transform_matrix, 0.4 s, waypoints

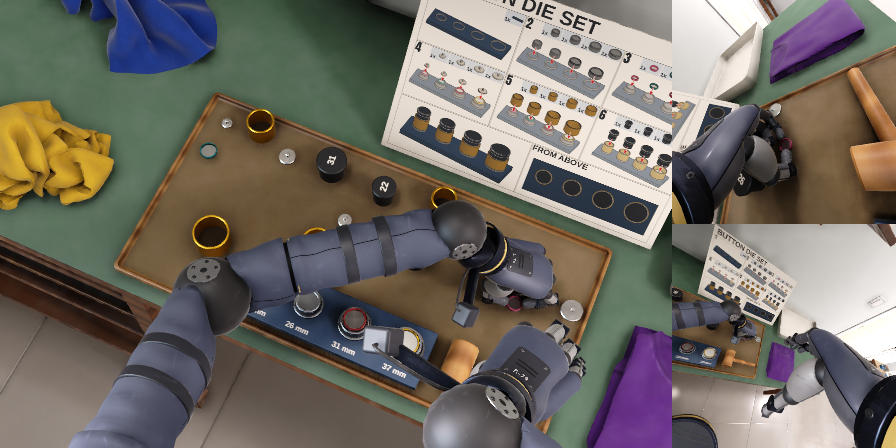R 433 5 396, 0 0 -100, 100 0 0, 96, tips 15 -12 123, 21 106 124, 4 106 125, -13 107 122, -28 104 102. L 659 78 6, -1 0 -100, -57 82 0, 10, tips 17 -28 106, 18 -61 108, 6 -44 74, -10 -41 66, -21 -39 59. Camera 147 -38 1321, 31 27 -91, 65 -76 0
right matrix: 0.000 1.000 -0.001 0.433 1.000 0.000 0.000 0.005 0.000 -0.001 -1.000 0.396; gripper: 0.096; thumb: 0.015 -0.012 0.123; index: 0.021 0.106 0.124; middle: 0.004 0.106 0.125; ring: -0.013 0.107 0.122; little: -0.028 0.104 0.102
left matrix: -0.821 -0.571 -0.006 0.659 -0.571 0.821 -0.002 0.078 0.006 0.002 -1.000 0.006; gripper: 0.010; thumb: 0.017 -0.028 0.106; index: 0.018 -0.061 0.108; middle: 0.006 -0.044 0.074; ring: -0.010 -0.041 0.066; little: -0.021 -0.039 0.059

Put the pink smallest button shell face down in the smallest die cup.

right matrix: 0.000 1.000 0.000 0.433 1.000 0.000 0.000 0.005 0.000 0.000 -1.000 0.396
left matrix: -0.821 -0.571 -0.005 0.659 -0.571 0.821 -0.002 0.079 0.006 0.001 -1.000 0.010; gripper: 0.000; thumb: 0.018 -0.031 0.105; index: 0.019 -0.057 0.105; middle: 0.006 -0.044 0.071; ring: -0.010 -0.041 0.063; little: -0.021 -0.039 0.057
